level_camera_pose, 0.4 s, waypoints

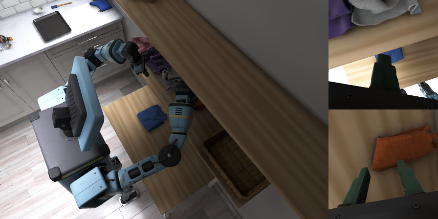R 141 1021 625, 28 94 22, 84 -35 41, 46. L -115 981 808, 33 94 2, 5 1 -100, 0. Base. Camera 2236, -1 87 50, 100 1 0
R535755406528594522584465541046 L471745452533594502505501400000 B500500500

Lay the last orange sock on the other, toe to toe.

R536765407534592522584460538046
